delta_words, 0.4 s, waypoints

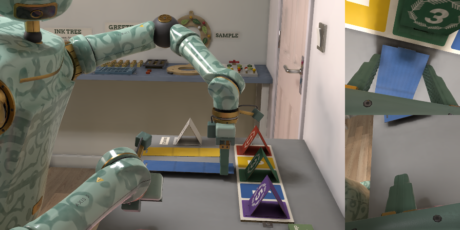R -68 439 889, 6 57 82, 100 1 -8, 0. L 135 479 1147, 0 100 0, -9 0 -100, 68. Base. Camera 1200, 0 29 96, 100 0 0

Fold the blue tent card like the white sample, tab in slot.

R right 0 open 1 L left 9 near 92 cw 1 close 4 B500500500
